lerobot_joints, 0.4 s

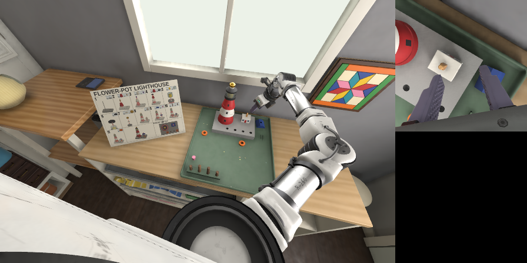R joints 43 86 -90 61 -84 71 -31, 930 -85 137, 23 24 -94, 74 -67 1, 48. Torso joints 671. Base. Camera 242 24 696, 60 20 -78, 32 -95 0
{"j1.pos": 43.0, "j2.pos": 85.6, "j3.pos": -90.1, "j4.pos": 61.2, "j5.pos": -84.0, "j6.pos": 70.7, "j7.pos": -31.5, "grip.pos": 44, "t1.pos": 670.6, "forward.pos": 0.0, "left.pos": 0.0, "turn_left.pos": 0.0}

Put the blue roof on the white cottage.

{"j1.pos": 44.9, "j2.pos": 86.7, "j3.pos": -92.8, "j4.pos": 65.1, "j5.pos": -88.6, "j6.pos": 66.3, "j7.pos": -11.0, "grip.pos": 67, "t1.pos": 670.6, "forward.pos": 0.0, "left.pos": 0.0, "turn_left.pos": 0.0}
